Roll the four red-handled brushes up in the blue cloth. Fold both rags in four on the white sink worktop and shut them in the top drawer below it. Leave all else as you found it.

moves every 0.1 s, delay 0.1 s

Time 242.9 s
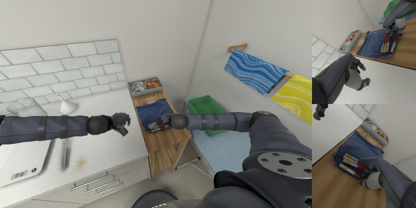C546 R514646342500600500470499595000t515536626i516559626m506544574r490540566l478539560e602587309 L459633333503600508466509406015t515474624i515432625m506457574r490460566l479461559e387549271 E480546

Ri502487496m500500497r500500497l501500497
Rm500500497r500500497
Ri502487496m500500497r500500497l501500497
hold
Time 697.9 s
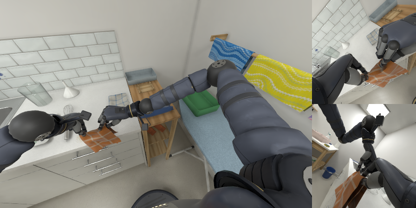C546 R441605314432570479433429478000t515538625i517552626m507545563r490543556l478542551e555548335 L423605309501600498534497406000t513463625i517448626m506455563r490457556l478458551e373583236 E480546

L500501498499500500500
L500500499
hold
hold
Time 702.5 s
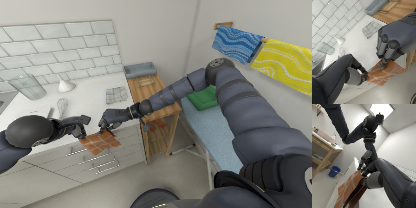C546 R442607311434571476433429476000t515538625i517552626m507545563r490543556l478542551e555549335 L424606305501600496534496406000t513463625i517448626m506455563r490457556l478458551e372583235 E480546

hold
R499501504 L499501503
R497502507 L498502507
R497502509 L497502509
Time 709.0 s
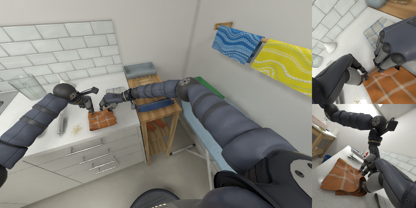C546 R425621354437576485426435482002t515534624i516559625m506544574r490540566l479539560e532566332 L407622353505599487533486407000t513463625i517448626m506455563r490457556l478458551e386585261 E480546

R503502501t500503500i501495500
R503502501t500503500i501495500
Rt500503500i501495499
Rt500504500i501495499
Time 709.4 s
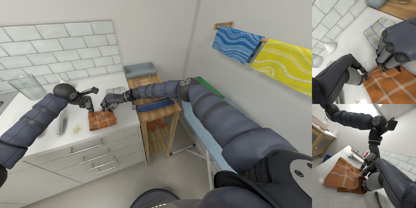C546 R426622354437576485426435482000t515537624i516554626m506544574r490540566l479539560e533566332 L407622353505599487533486407000t513463625i517448626m506455563r490457556l478458551e386585261 E480546

Ri501495499
Rt500505500
Rt500506500i500494498
Rt500508499i500497499
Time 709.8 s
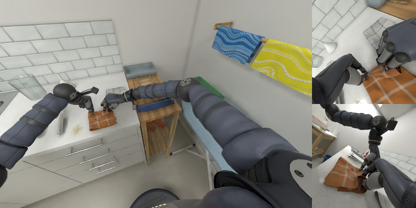C546 R426622354437576485426435482000t515537625i517553626m506544574r490540566l479539560e533566332 L407622353505599487533486407000t513463625i517448626m506455563r490457556l478458551e386585261 E480546

Rt501508497i501492497
Rt502516493i503482493m500500497r500500498l500500498
Rt503524490i505474489r500500497
Rt503526489i505474488m501500497r500500497l501500497
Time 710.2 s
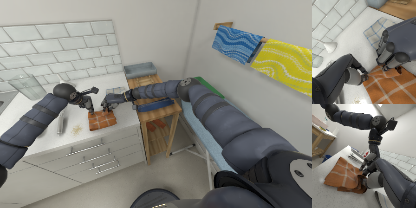C546 R426622354437576485426435482000t515538625i516553626m506544574r490540566l479539559e533566332 L407622353505599487533486407000t513463625i517448626m506455563r490457556l478458551e386585261 E480546

Rm501500497r500500497
Rm500500497r500500497l501500498
R500500500499500499500m500500497r500500497l500500498 L500500500499500500500
R500500501498502499500m500500497r500500497l500500498 L500500501498500500500
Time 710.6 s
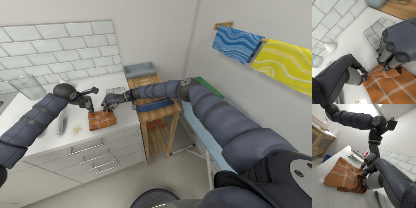C546 R426622354437576485426435482000t515537625i517552626m506544569r490540561l479539556e533566332 L407622353505599487533486407000t513463625i517448626m506455563r490457556l478458551e386585261 E480546

R499500503496504499500m500500497r500500497l500500498 L500500502497500499500
R499500504495506499500m500500497l500501498 L500500502496499499500
R499501504495506499500m500500497r500501498l500501498 L500500503496499498500
R499500505494507499500m500501498l500501498 L499501503495500498500
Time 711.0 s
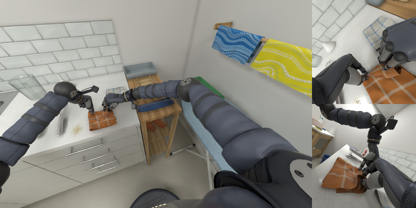C546 R426622355438577484424436489000t515537625i517552626m506544565r490540558l479540553e533566332 L407622353506598483533482407000t513463625i517448626m506455563r490457556l478458551e387584263 E480546

R498500505494508498500m500501498 L498501503494500498500
R498500506493509498500r499501499l500501499 L499501503494500498500
R498500506493509498500 L499501503494500498500
R498501506493509498500r500502499 L499502503494500498500
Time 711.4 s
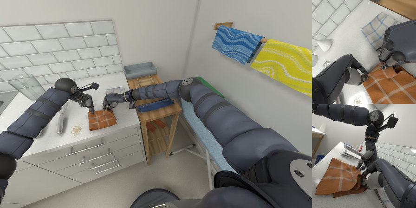C546 R425622358438577484422437504000t515537625i517552626m506545563r490541557l478541551e535566332 L406622354509596475533473409000t513463625i517448626m506455563r490457556l478458551e390582267 E480546

R498500506493509499500 L499501504494500498500
R498501506493509499500r500502499 L499501503494500499500
R498501506494508498500 L500501503495500499500
R498500505494507498500 L499501503495500498500
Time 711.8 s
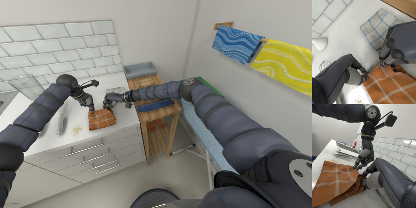C546 R424622360437576484422440521000t515537625i517552626m506545563r490543556l478542551e536567333 L406623355512593466532464412000t513463625i517448626m506455563r490457556l478458551e394580272 E480546

R499500504495506499500 L499500502495500498500
R499500504496506499500 L500501501496500499500
R499500503496505499500 L500501501497500499500
L499500501
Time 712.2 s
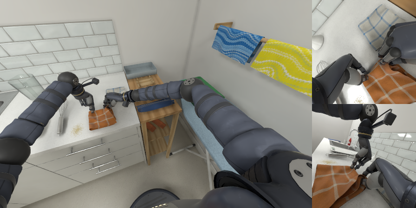C546 R424623362437576484424444533000t515537625i517552626m506545563r490543556l478542551e536566333 L406623356514590460531457415000t513463625i517448626m506455563r490457556l478458551e397578275 E480546

R500500501
L500500500
R500500500
hold
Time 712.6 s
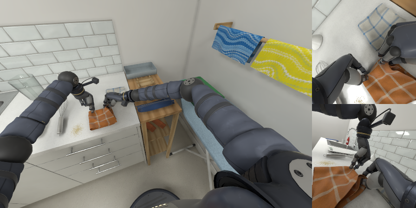C546 R423623363437576484424445535000t515537625i517552626m506545563r490543556l478542551e536566333 L406623356515590459530456416000t513463625i517448626m506455563r490457556l478458551e398577276 E480546

hold
R499499500t503526489 Lt505473489i505524489
R498498501t502517493i502485493m500499503r500499502l500499501 L500499500t504482493i503514494m500501503r500501502l500501501
R498498501t501501498i500502499m500498507r500497505l501498505 Lt503498498i500497499m500502507r500502506l501502505
R498498501t501491499i499513500m500499507r500499506l500499505 L500498500t502508499i498485500m500500507r500501506l501503506
R498498501t501489500i499514500m500500505r500499505l500499504 Lt501510499i496485499m500500506r500501504l501501506
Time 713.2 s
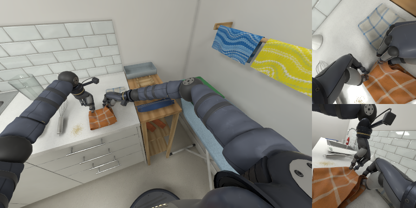C546 R423622363437576484424445535000t514538624i516553625m506544566r490542558l478540553e535566333 L406623356515590459531456416000t514463625i518448626m506457566r490458558l478459553e398577276 E480546

R497498501i499512500 L500498500t501510500m500500505r500500502
R497498501t500496500i499504500m500500502r500500502l500500502 Lt500504500i499497500r500500502l500500502
R498498501m500500502r500500502l501500502 L500498500r500500502l500500502
R502498501t500501500m500500502r500500502 L499494500502500501500r500500502
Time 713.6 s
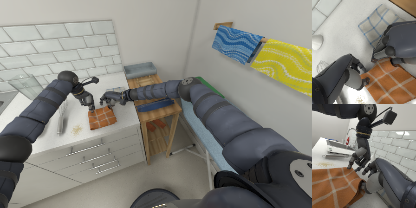C546 R421621364437576484424445535012t515527624i515566625m507543571r490541563l478539557e534565332 L406623357515590459531456416013t515473624i515433625m507457574r490459563l479461558e398577276 E480546

R506498500m500500502r500500502l501500501 L499490500504500501500
R508498500500501500500l500500501 L499488499504500502500r500501501
R508498501r500499501 L499487498504500502500r500501501
R509498501 L498487498505500502500
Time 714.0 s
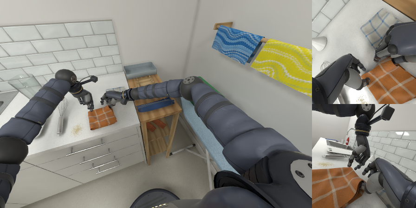C546 R423621364437576485424445536012t515528624i515566625m507543573r490541565l479539559e536565333 L405619357513592462531460414012t515473624i515434625m507457574r490459565l478461560e396577275 E480546

R509498501 L498489498506500502500
R510497501 L498490496506500502500
R511497501 L499490493506500502500
R511496500 L499491491506500502500
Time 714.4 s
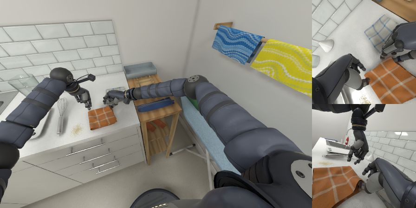C546 R428620365437576485424445536011t515528624i515566625m507543574r490540566l479539559e541564334 L404614355510595471533470410012t515473624i515434625m507457574r490460566l478461560e390577269 E480546

R512496500 L499492490507500502500
R511495499500499499500 L498492490507500502500e485501483
R511494499501499498500 L498491489507500502500
R511493499501498497500 L499491489508500503500
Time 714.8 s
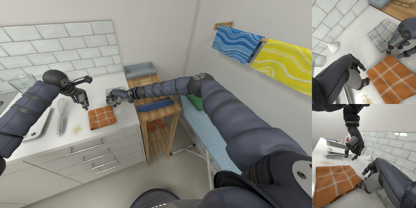C546 R432618365438577485424446536011t515528624i515566625m507543574r490540566l479539559e545562335 L403611352507598480533479408012t515473624i515434625m507457574r490460566l478461560e386578264 E480546

R511492499501498496500 L499491489508500503500
R510491497502498496500 L499492488507500503500
R510491496502498496500 L498492488507500502500
R510492497502498496500 L498492489507500502500
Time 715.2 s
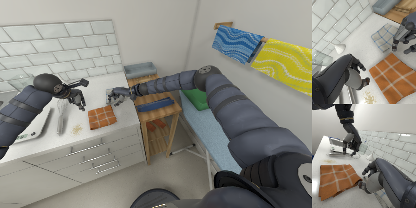C546 R437615364442580485421449532011t515528624i515566625m507543574r490540566l479539559e548555335 L403607348502600491534491406012t515473624i515434625m507457574r490460566l478461560e381579257 E480546

R509492498501498496500 L499492490507500502500
R508492498501498496500 L499493490507500503500
R508492497501498497500 L499494491506500502500
R507493497502498497500 L499494492506500502500
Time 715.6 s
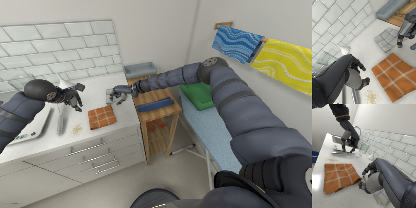C546 R441611363447584485417453529011t515528624i515566625m507543574r490540566l479539559e550547335 L402604344499600502534503406012t515473624i515434625m507457574r490460566l478461560e377580250 E480546

R507494498501499497500 L499494492505500502500
R507494498501499497500 L499494492505500502500
R506494498501498497500 L500494493505500501500
R505494498501498498500 L500495493504500501500
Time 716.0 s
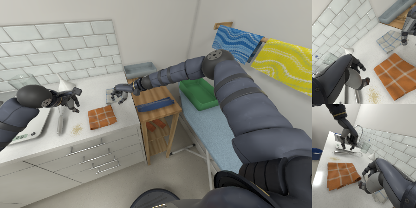C546 R444609362451586486414456526011t515528624i515566625m507543574r490540566l479539559e551541334 L401601341496599511534511407012t515473624i515434625m507457574r490460566l478461560e375580244 E480546

R505495498501499498500 L499496494504500502500
hold
L500499499
hold
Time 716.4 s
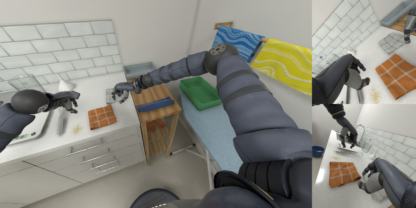C546 R446607361454588486413458524011t515528624i515566625m507543574r490540566l479539559e552537334 L401599339494598516534517407012t515473624i515434625m507457574r490460566l478461560e373580241 E480546

R500500500
hold
Lt500504501i500495501m499500504r500500501
Lt500516502i500484502m499498519r500502512l501501504
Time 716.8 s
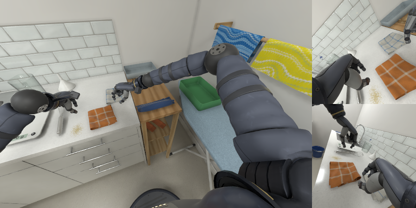C546 R446607361454588486413458524011t515528624i515566625m507543574r490540566l479539559e552537334 L401599338494599516534517407013t515473624i515433625m506457574r490460566l478461560e373580241 E480546

Lt500529501i502471501m498478542r498488541l501499526
Lt500533498i503472498m498445544r497456553l497476545
Lt500524497i502479496m498448528r497439539l492441537
Li505489497m500463508r500452513l492442515
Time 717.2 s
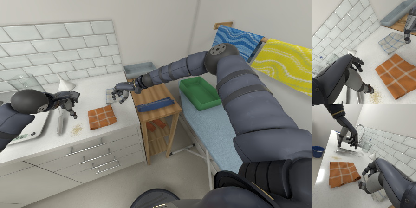C546 R446607361454588486413458524011t515528624i515566625m507543574r490540566l479539559e552537334 L401599338494599516534517407079t515505625i517402626m504420624r487434618l477449600e373580241 E480546

Li504495499m500483500r501474499l496463496
Lr500488498l500486494
Lr500494499l501494497
E502501
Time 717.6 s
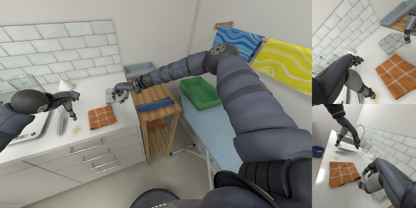C546 R446607361454588486413458524011t515528624i515566625m507543574r490540566l479539559e552537334 L401599338494599516534517407096t515512623i521394624m504394626r488394622l472398603e373580241 E480546

E519506
E548515
E579524
E596529
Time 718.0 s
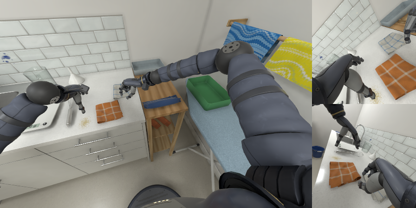C548 R461606367453588491416458534011t515528624i515566625m507543574r490540566l479539559e563537328 L414598349496599517523517404096t515512623i521394624m504394625r488394622l472396602e375580255 E486548

E592528
E566520
hold
hold
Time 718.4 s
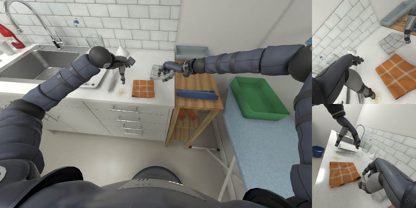C554 R512604374452588508433458561011t515528624i515566625m507543574r490540566l479539559e594534301 L461596374502599517488517402096t515512623i521394624m504394625r488394622l472396602e393577299 E507554

hold
hold
hold
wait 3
L497503493503500499500t500494501i500505501m500502500r500502500l500502501
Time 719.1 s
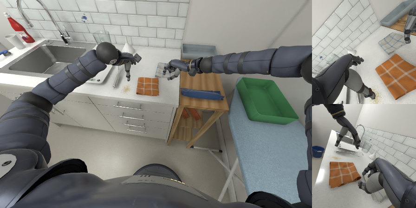C555 R516604373453588510435458563011t515528624i515566625m507543574r490540566l479539559e596534299 L466596375502599517485517403096t515512623i521394624m504394625r488394622l472396602e395577302 E509554

L494506485506500499500t500484501i500515501m500511500r500511500l500508504
L491507481507500499500t500484501i500515501m500512500r500512500
L491506482507500499500t500487500i500511500m500511500r500511500l500506503
L491507481507500499500t500487500i500511500m500512500r500511500l501506503
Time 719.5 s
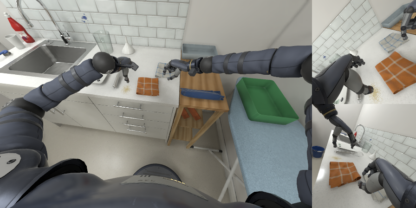C555 R516604373453588510435458563011t515528624i515566625m507543574r490540566l479539559e596534299 L463598369504597525486526404074t515497624i521410626m504405625r488405622l472403606e390579297 E509554

L492508481507500499500t500487500i500511500m500512500r500512500l501513503
L491509479508500499500t500493500i500510500m500512500r500511500l500510502
L490509478508500499500t500496500i500505500m500505500r500505500l500511500e479494474
L489510476509500498500i500503500m500505500r500505500
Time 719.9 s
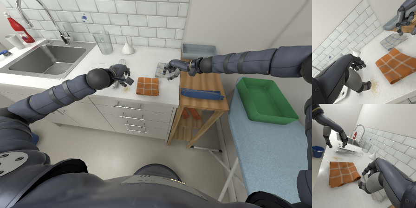C555 R516604373453588510435458563011t515528624i515566625m507543574r490540566l479539559e596534299 L459602361505593536486537408048t515484624i521422626m504419626r488419622l473418611e382579287 E509554

L489510475510500498500t500497500i500503500m500501500r500504500
L488511474510500498500t501486498i500508499m500505499
L488512474510500499500t500496500i500502500m500502500
L490515477512500499500t500504500i500497500
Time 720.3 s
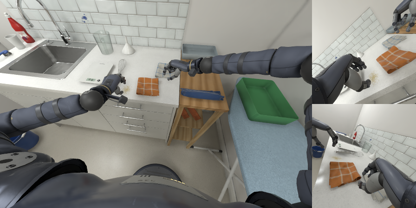C555 R516604373453588510435458563011t515528624i515566625m507543574r490540566l479539559e596534299 L454606351507586550488550415035t515476624i521428625m504423625r488423622l473422609e374576275 E509554

L492519481513500498500
L494522485514500498500
L495524488515500498500
L496525488515500498500
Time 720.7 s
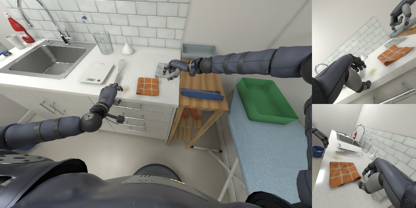C555 R516604373453588510435458563011t515528624i515566625m507543574r490540566l479539559e596535299 L451614343510575566489566426044t515482624i521424625m504424626r488423622l473422609e370575265 E509554

L496525488515500498500
L497524488515500497500
L497523488515500497500e508521492
L496523489515500498500
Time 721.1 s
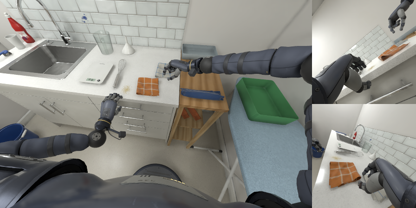C555 R516604373453588510435458563011t515528624i515566625m507543574r490540566l479539559e596534299 L449626338512556582492583445044t515483624i521424625m504424626r488423622l473422609e373586259 E509554

L496523490514500498500
L497523492513500498500
L499522495512500499500
L500523500509500499500
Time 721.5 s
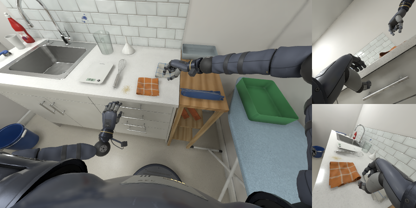C555 R516604373453588510435458563011t515528624i515566625m507543574r490540566l479539559e596534299 L448635335514538591495592462044t515483624i521424625m504424626r488423622l473422609e378596256 E509554

L501523504507500499500
L501522506506500499500
L501521506505500499500
L501520506505500499500
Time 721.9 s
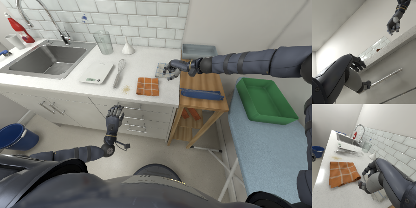C555 R516604373453588510435458563011t515528624i515566625m507543574r490540566l479539559e596534299 L449643337514530594496595471044t515483624i521424625m504424626r488423622l473422609e383603256 E509554

L501519506505500500500
L501519506505500500500
L501517506504500499500
L501510504502500499500
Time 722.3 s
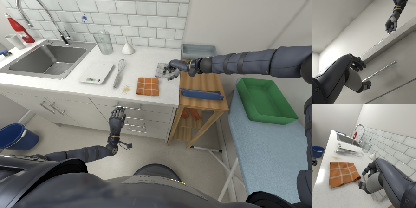C555 R516604373453588510435458563011t515528624i515566625m507543574r490540566l479539559e596534299 L449651340515522596497598478044t515483624i521424625m504424626r488423622l473422609e390610258 E509554

L500503501501500500500
hold
hold
L501500505
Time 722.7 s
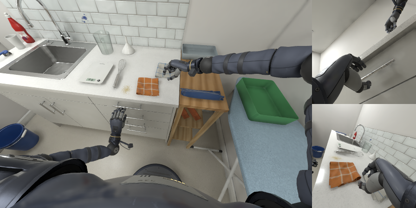C555 R516604373453588510435458563011t515528624i515566625m507543574r490540566l479539559e596534299 L449653340515520597497598480044t515483624i521424625m504424626r488423622l473422609e393612258 E509554

L501501510
L502501514
L502501516
L503501516
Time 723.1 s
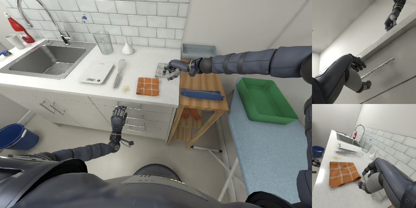C555 R516604373453588510435458563011t515528624i515566625m507543574r490540566l479539559e596534299 L450653346515521597497598480044t515483624i521424625m504424626r488423622l473422609e395613261 E509554

L502501516
L502501514
L502501512
hold
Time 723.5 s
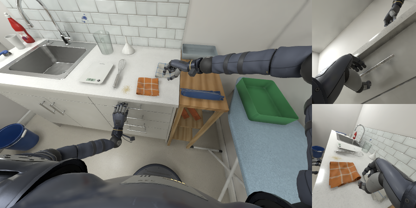C555 R516604373453588510435458563011t515528624i515566625m507543574r490540566l479539559e596534299 L451654351515521597497598480044t515483624i521424625m504424626r488423622l473422609e397614263 E509554

hold
hold
L500500500t500495500i500505500m500505500r500505500l500505500
hold
Li500505500m500506500r500505500l500505500
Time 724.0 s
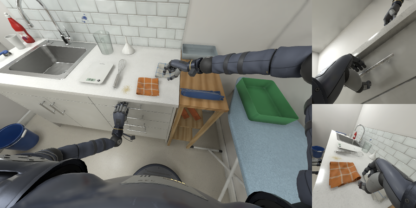C555 R516604373453588510435458563011t515528624i515566625m507543574r490540566l479539559e596534299 L451654352515521597497598480042t515482624i521425625m504425626r488424622l473423609e398614264 E509554

Lt500496500i500505500m500506500r500505500l500505500
Li500505500m500506500r500505500l500505500
Lt500497500i500505500m500506500r500505500l500505500
Lt500497500i500505500m500506500r500506500l500505500
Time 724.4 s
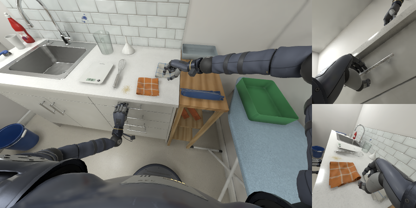C555 R516604373453588510435458563011t515528624i515566625m507543574r490540566l479539559e596534299 L451654352515521597497598480029t515476624i521432625m504433626r488431622l473430609e398614264 E509554

Lt500496500i500505500m500506500r500506500l500505500
Lt500496500i500505500m500506500r500506500l500505500
Lt500496500i500505500m500506500r500506500l500505500
Lt500496500i500506500m500506500r500506500l500505500
